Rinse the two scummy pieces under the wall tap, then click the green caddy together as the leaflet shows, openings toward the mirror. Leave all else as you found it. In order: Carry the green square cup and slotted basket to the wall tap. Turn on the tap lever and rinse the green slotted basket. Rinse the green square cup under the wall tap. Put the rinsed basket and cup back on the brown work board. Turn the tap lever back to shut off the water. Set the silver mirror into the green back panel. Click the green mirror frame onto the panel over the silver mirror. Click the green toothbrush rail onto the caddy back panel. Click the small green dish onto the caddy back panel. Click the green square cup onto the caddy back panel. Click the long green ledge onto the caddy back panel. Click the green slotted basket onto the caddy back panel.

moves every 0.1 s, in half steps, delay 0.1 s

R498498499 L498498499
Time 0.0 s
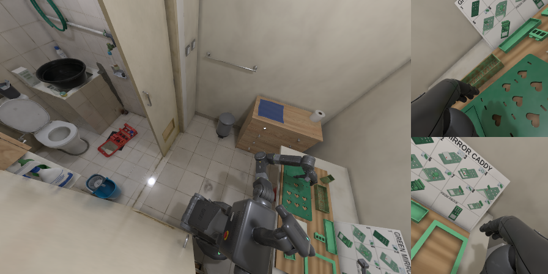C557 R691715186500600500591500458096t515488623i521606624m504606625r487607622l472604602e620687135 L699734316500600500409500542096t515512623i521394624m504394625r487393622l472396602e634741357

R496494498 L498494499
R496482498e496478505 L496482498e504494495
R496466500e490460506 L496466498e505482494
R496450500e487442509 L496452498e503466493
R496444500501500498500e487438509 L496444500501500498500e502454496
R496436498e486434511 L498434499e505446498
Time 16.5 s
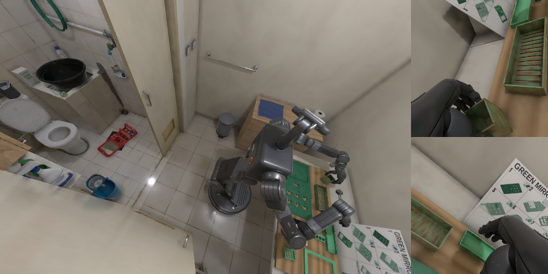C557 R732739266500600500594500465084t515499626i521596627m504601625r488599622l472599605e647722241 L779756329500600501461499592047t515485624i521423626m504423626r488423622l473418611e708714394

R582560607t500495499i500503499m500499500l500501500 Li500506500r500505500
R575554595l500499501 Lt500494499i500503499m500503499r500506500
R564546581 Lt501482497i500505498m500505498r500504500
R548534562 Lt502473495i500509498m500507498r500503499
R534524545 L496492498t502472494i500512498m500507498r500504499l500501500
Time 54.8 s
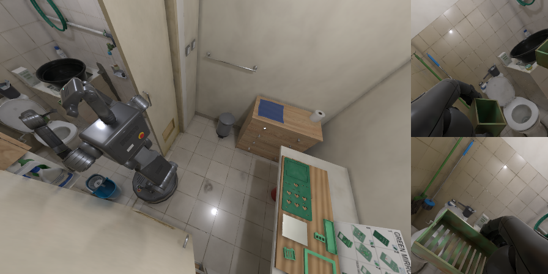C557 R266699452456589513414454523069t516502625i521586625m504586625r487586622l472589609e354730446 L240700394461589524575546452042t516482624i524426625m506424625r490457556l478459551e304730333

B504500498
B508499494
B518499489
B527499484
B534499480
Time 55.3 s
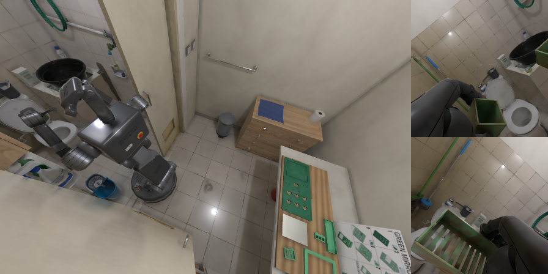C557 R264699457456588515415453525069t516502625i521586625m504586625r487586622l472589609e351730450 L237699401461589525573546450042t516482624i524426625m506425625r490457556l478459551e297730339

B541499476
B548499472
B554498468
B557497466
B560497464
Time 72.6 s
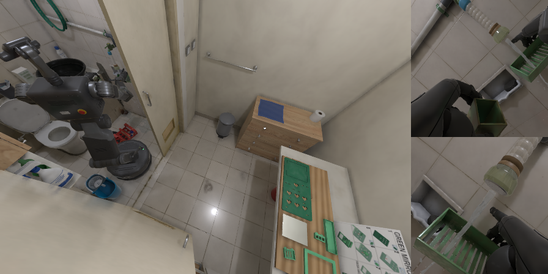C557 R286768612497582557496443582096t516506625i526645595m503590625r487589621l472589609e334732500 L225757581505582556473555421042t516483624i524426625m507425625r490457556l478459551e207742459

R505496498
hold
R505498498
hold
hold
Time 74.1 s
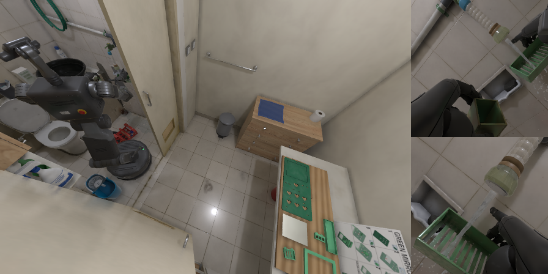C557 R286768612497582557495443582096t516506625i526645595m503590625r487589621l472589609e334732500 L225757581505582556473555421042t516483624i524426625m507425625r490457556l478459551e207742459

hold
hold
hold
hold
hold
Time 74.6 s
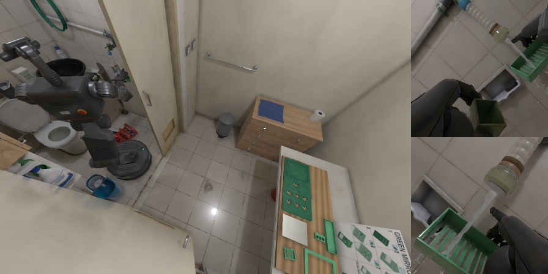C557 R286768612497582557495443582096t516506625i526645595m503590625r487589621l472589609e334732500 L225757581505582556473555421042t515483624i524426625m506425625r490457556l478459551e207742459

hold
hold
hold
hold
hold
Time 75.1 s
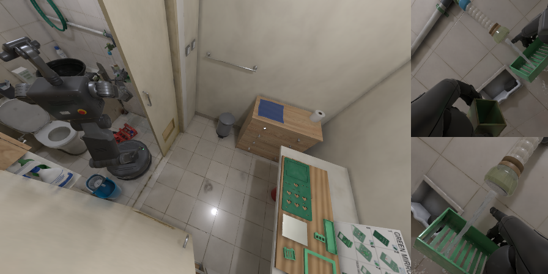C557 R286768612497582557495443582096t516506625i526645595m503590625r487589621l472589609e334732500 L225757581505582556473555421042t515483624i524426625m506425625r490457556l478459551e207742459

hold
hold
hold
hold
hold
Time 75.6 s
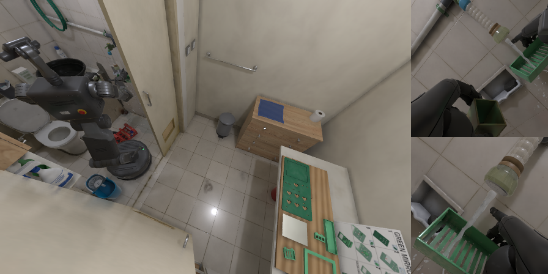C557 R286768612497582557495443582096t516506625i526645595m503590625r487589621l472589609e334732500 L225757581505582556473555421042t515483624i524426625m506425625r490457556l478459551e207742459

hold
hold
hold
R501494474
R502492448e533528471
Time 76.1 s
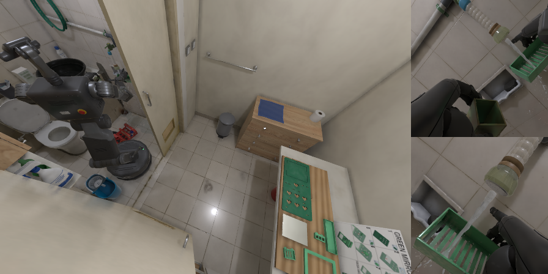C557 R286768612497582557495443582096t516506625i526645595m503590625r487589621l472589609e335733500 L225757581505582556473555421042t515483624i524426625m506425625r490457556l478459551e207742459

R504488416499502502500e550542451
R503484395e551544438
R501482381e549544428
R497474379e543538432
R483450395494500499500
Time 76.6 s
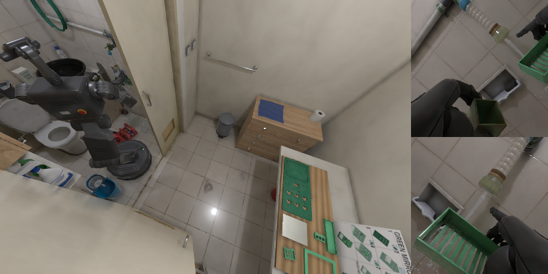C557 R287765590497582557497443582096t516506625i526645595m503590625r487589621l472589609e347743485 L225757581505582556473555421042t515483624i524426625m506425625r490457556l478459551e207742459

R468422418489500499500
R451398453487500500500e477484531
R443388475485502499500e467464566
R440380492483502499500e459442591
R441378494481500498500e444438586
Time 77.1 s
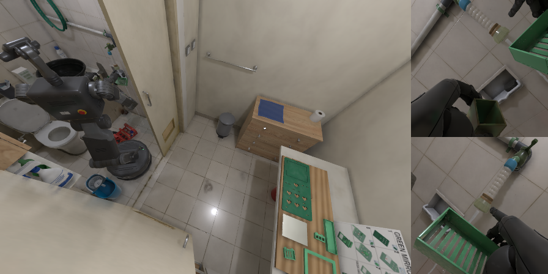C557 R278746575498587550497450587096t516506625i526645595m503590625r487589621l472589609e343739492 L225757581505582556473555421042t515483624i524426625m506425625r490457556l478459551e207742459

R443380493483500499500e430440573
R443382491482500500500e418440561
R443380491484500501500
R442378492485500499500e419414559
R442382492483500499500e437392568
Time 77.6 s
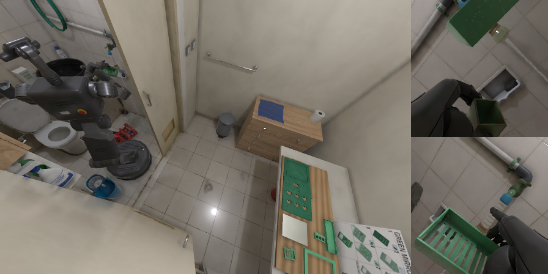C557 R264718573498593536497464593096t516506625i526645595m503590625r487589621l472589609e324723507 L225757581505582556473555421042t515483624i524426625m506425625r490457556l478459551e207742459

R448386498485502499500e455372572
R467404518487502500500e480378561
R490430535491500500500e500400547
R509460546e511436529
R519482540 L507498499
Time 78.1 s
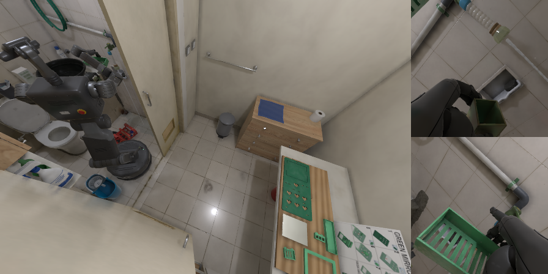C557 R254696577500597526497474597096t516506625i526645595m503590625r487589621l472589609e320698520 L225757581505582556473555421042t515483624i524426625m506425625r490457556l478459551e207742459

R517494526 L523498502e507498503
L544502505e512498508
L569508508e522498515
L586512510e545504517
L600512512503500499500t504462488e571506518
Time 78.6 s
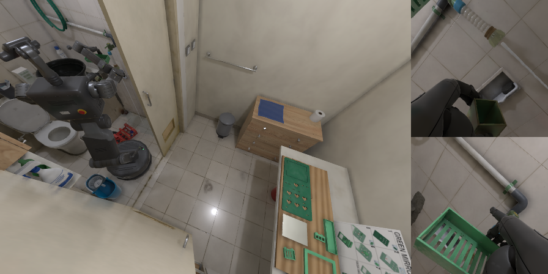C557 R256695581499597526497474597096t516506625i526645595m503590625r487589621l472589609e321697521 L234758583505582556473555421042t515483624i524426625m506425625r490457556l478459551e212742462

L607512513e587506517
L611514513e584500519
L610514514e569492523
L606512519e554480534
L602510528e549470545
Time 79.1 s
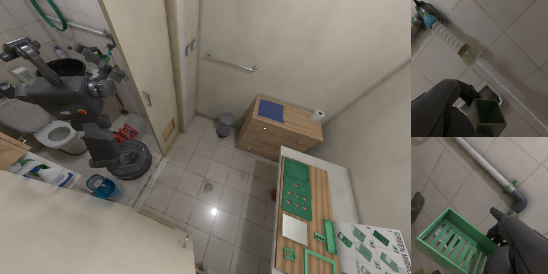C557 R257695581499597526497474597096t516506625i526645595m503590625r487589621l472589609e321697521 L259762587505582557473556422042t516483624i524426625m506425625r490457556l478459551e229742467

L587508545e545456559
L570502557e544444571
L548498558e537440568
L535496547e531442557
L519496525e514464535
